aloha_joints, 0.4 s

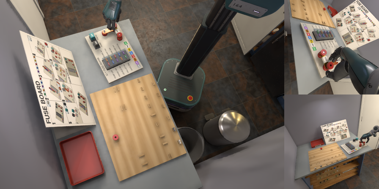R joints -53 21 59 106 78 -58 -44, 143 -526 67, 0 1 -100, 99 -10 0, 38, tips 15 20 124, 24 73 125, 6 74 125, -10 40 66, -21 39 59. Torso joints 872. Base. Camera 796 -244 1045, -32 -2 -95, -31 95 8
[-0.929, 0.359, 1.034, 1.852, 1.361, -1.016, -0.776, 0.40, 0.015, 0.020, 0.124, 0.024, 0.073, 0.125, 0.006, 0.074, 0.125, -0.010, 0.040, 0.066, -0.021, 0.039, 0.059, 0.872, 0.000, 0.000, 0.000]

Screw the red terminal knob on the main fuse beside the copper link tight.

[-0.864, 0.634, 0.987, 1.537, 1.681, -1.482, -1.622, 0.40, 0.015, 0.020, 0.124, 0.023, 0.074, 0.125, 0.006, 0.074, 0.125, -0.010, 0.040, 0.066, -0.021, 0.039, 0.059, 0.872, 0.000, 0.000, 0.000]
